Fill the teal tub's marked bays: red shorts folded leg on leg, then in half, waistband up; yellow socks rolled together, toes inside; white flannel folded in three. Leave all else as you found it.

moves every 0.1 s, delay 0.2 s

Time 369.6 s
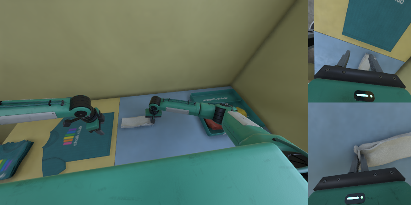C552 R497682346489599499401489492008e591615318 L427640311500600500471500596060e349552273 E492552

R514496509499493503500
R518493513500492504500
R520493516499491505500
R519495518499490505500
R518496520499489505500
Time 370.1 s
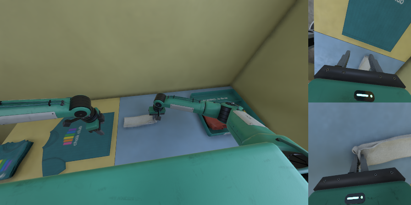C552 R503680350483599496403483481008e597613318 L427640311500600500471500596060e349552273 E492552

R516497521499489505500
R514497522499489504500
R514497522499489504500
R514498521498490504500
R515498521498491504500
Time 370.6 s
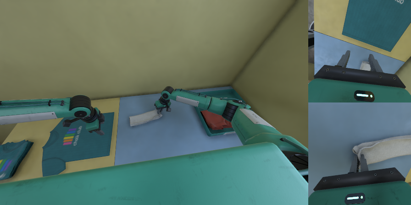C552 R513678363476596489412473460008e603608318 L427640311500600500471500596060e349552273 E492552

R516498521499492502500
R517498521500493501500
R517498521501493501500
R517499521501494500500
R518499521500495499500e493492508
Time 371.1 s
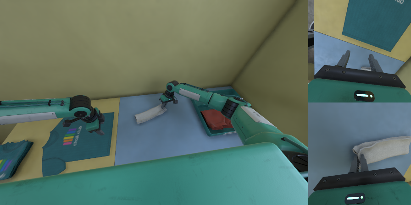C552 R521677374474595483419469450008e602606320 L427640311500600500471500596060e349552273 E492552

R518498520500496499500
R521499518
R523499515501500500500
R525499512501502500500
R526498510501504500500
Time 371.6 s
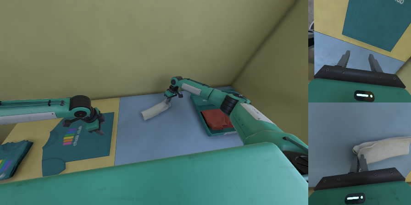C552 R532677385476595482423470444007e600603323 L427640311500600500471500596060e349552273 E492552

R526499508501505499500
R527499507501505499500
R527498507500505500500
R527498506500506500500
R527497504500506499500e510494497
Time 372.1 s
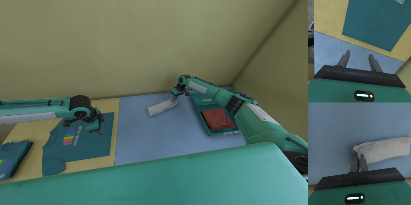C552 R546677390475596485418471450007e605601321 L427640311500600500471500596060e349552273 E492552

R527496502500506499500e512493496
R527493501501507500500e515494494
R525490500501507500500
R523488500500507500500
R519488499499506500500
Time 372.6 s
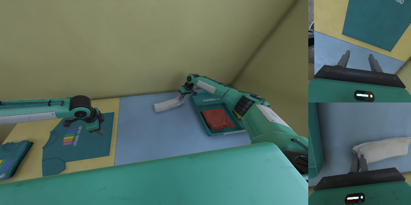C552 R561675392474596489413472461007e613598317 L427640311500600500471500596060e349552273 E492552

R515491499500504500500
R510493499500503499500
R506496499
hold
hold
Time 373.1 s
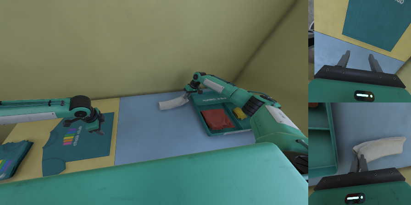C552 R569670392474596490409472468007e620596314 L427640311500600500471500596060e349552273 E492552

hold
hold
R503494499500501500500
R507489499500502500500
R514487499501504500500
R520487499501505500500
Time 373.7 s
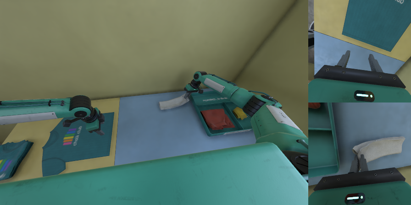C552 R570668392474596491409472469007e620595314 L427640311500600500471500596060e349552273 E492552

R523489499500505500500
R524492500500504500500
R525495500500504500500
R526496500500505500500
R525496500500504499500
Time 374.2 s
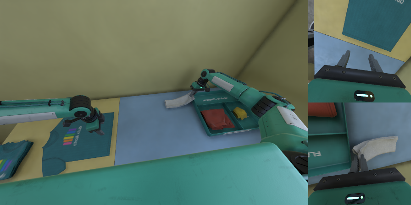C552 R583663392473596494407473476007e628592309 L427640311500600500471500596060e349552273 E492552

R525497500500503499500e505494498
R525499501500503499500
R525500502500503499500
R526503501501503499500
R525505501502502498500
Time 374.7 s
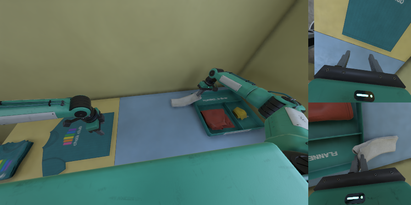C552 R596663393474596495405474482007e631589307 L427640311500600500471500596060e349552273 E492552

R525505502503502497500
R525506502503502496500
R526507502504502496500
R525506502504501496500
R525506502503501496500
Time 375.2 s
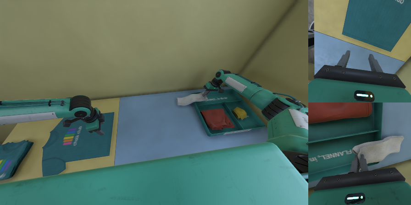C552 R612666394479598501403480484007e633589304 L427640311500600500471500596060e349552273 E492552

R525506502503501496500
R525506502504502496500
R525506502504502496500e501498500
R525506502503501496500
R525506502503501496500
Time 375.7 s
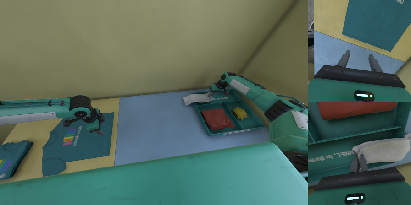C552 R626671396486599507402487485007e635589302 L427640311500600500471500596060e348552273 E492552

R524507502504501496500
R525506502504501496500
R525505503504502496500
R525504503504502496500
R525504503503501496500
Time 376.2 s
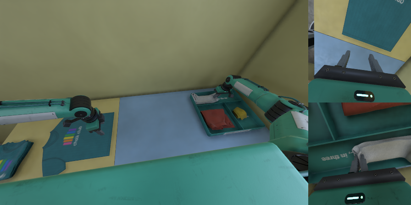C552 R639674397492599513401494486007e635590302 L427640311500600500471500596060e348552273 E492552

R525503503503501496500
R525503503504501496500
R526502502504501496500
R524501502503501496500
R521501502503501497500
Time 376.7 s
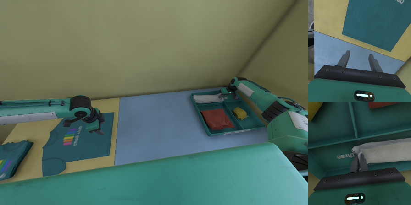C552 R653677399499598519401501488007e633592302 L427640311500600500471500596060e348552273 E492552

R516501502503501497500
R511500500
R506499500501500498500
hold
hold
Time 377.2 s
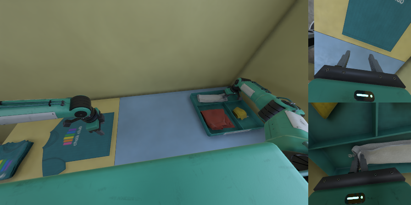C552 R662678400503597523401506489007e631593305 L427640311500600500471500596060e348552273 E492552

hold
R501497499500500499511
R503496499500500499527
R505495500501501498500
R507494500501501496508
R509494500501501494500
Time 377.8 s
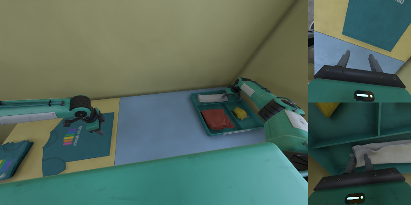C552 R663677400504597523401507489034e631592305 L427640311500600500471500596060e348552273 E492552

R510495500501502494500
R511495501502502494500
R512496501503501493500
R513496501503501493500e501496501
R514494500503502494503
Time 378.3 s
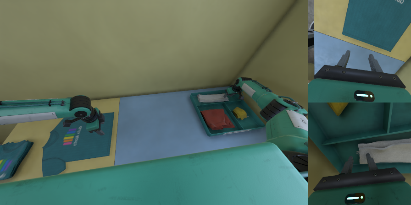C552 R670675401515596525402518492042e633591304 L427640311500600500471500596060e348552273 E492552

R511488500502502495500
R506483500501501495500
R499474499
R493469497500500499503
R490474496500500501500
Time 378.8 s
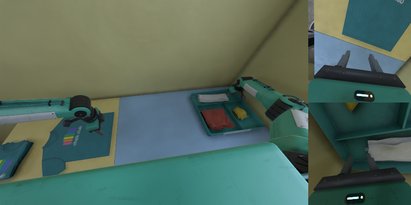C552 R675671402525593528404528495045e635588302 L427640311500600500471500596060e348552273 E492552

R489481495499500502507
R486481492497499503500
R481477489496499505508
R479475486496499505500
R479476485495499505508
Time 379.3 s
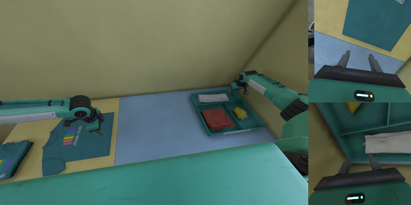C552 R670658400524594526404526494055e642581297 L427640311500600500471500596060e348552273 E492552

R478477484494499506500
R478480482493499506506
R479483482493499505500
R481485483494499504503
R485488486495499503500e502494498
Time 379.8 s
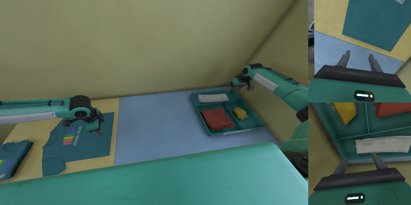C552 R658646392513598517402515491077e647575291 L427640311500600500471500596060e348552273 E492552

R490491489496499503500e501494500
R494496494
hold
R499499499
hold
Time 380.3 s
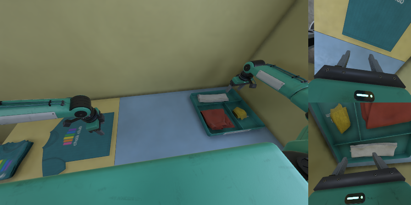C552 R652642386508599510401509488080e649572289 L427640311500600500471500596060e348552273 E492552

hold
hold
R498498498
hold
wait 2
R494496493
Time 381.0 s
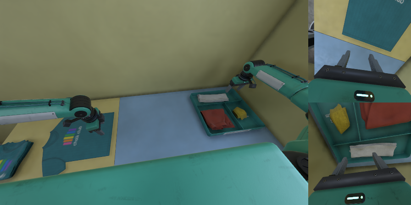C552 R651642386507599509401509488080e649572288 L427640311500600500471500596060e348552273 E492552

R488494485
R482491477499500501500
R477489471498500502500
R475488469498500502500
R474489469498500501500
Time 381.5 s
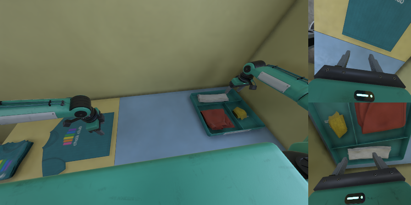C552 R645639379507599509401508488080e651570284 L427640311500600500471500596060e348552273 E492552

R475489469497500501500
R475489469497500502500
R475489469498500502500
R475489469498500502500
R475489469498500502500
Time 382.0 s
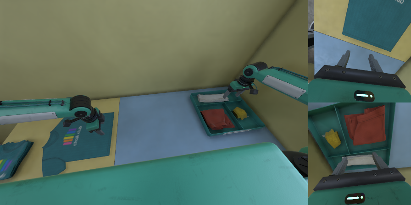C552 R631633363504600505401505488080e656565273 L427640311500600500471500596060e348552273 E492552

R475489469497500502500
R476490471
R479491475498500501500
R484493480
R489495486499500501500
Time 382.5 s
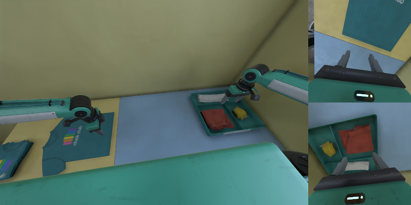C552 R617628346502600501401502488080e659559264 L427640311500600500471500596060e348552273 E492552

R494497492
hold
hold
hold
hold
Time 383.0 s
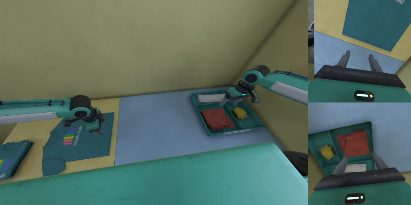C552 R614627343501600500401501488080e659558262 L427640311500600500471500596060e348552273 E492552

hold
hold
hold
hold
hold
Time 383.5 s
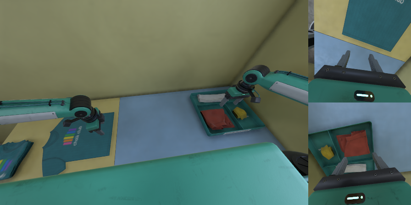C552 R614627343501600500401501488080e659558262 L427640311500600500471500596060e348552273 E492552

done
